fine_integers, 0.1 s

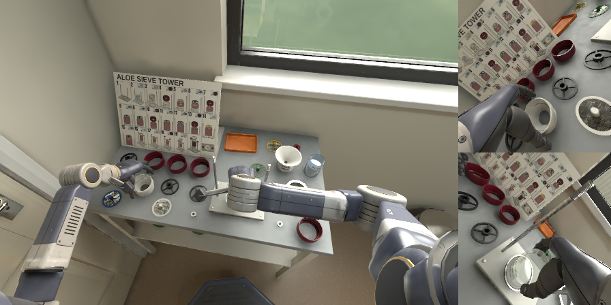R 420 -62 86, 1 -11 -99, 100 0 1, 70, tips 16 5 125, 24 90 125, 5 91 125, -10 43 56, -22 42 51. L 503 276 38, 0 0 -100, -90 43 0, 92, tips 15 6 125, 24 -100 125, 6 -100 125, -10 -40 66, -22 -39 59. Base. Head -5 52. Camera 109 -6 683, 62 -6 -78, -9 -100 0
41952,-6191,8575,21669,21588,-1036,7021,1596,540,12490,2353,9041,12528,541,9080,12521,-1046,4263,5594,-2202,4158,5090,50338,27619,3825,16795,-26533,0,9184,1535,648,12472,2382,-10035,12537,584,-10037,12525,-993,-3991,6612,-2156,-3950,5942,0,0,0,-891,9004

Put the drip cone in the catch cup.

41923,-6406,8217,21665,21593,-1033,5546,1576,1636,12495,2286,8512,12557,595,8486,12440,-1068,4285,5578,-2129,4078,5157,50345,27635,3808,16795,-26533,-2,9163,1527,654,12482,2389,-10039,12535,586,-10018,12526,-969,-3985,6603,-2134,-3953,5928,-10,-3,0,-887,9005
